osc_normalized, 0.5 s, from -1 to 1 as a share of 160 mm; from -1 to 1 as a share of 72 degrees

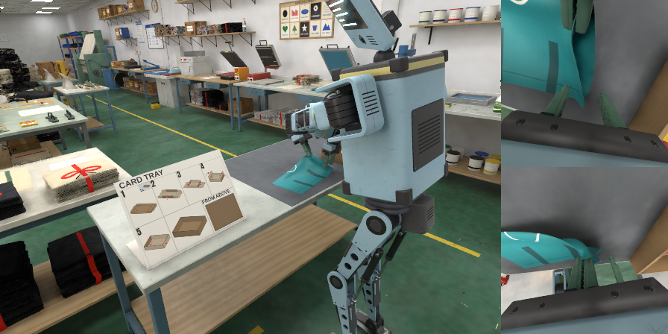R 432 -104 893, -53 -3 -85, 11 -99 -3, 2. L 341 -146 849, 15 7 -99, 14 -99 -5, 54. Base. Camera -525 1073 1474, 71 -58 -40, -64 -76 -5

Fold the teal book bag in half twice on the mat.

[0.000, 0.000, 0.000, 0.000, 0.000, 0.000, 0.92, -0.001, -0.018, 0.028, -0.001, 0.017, 0.000, 0.01, 0.000, 0.000, 0.000]
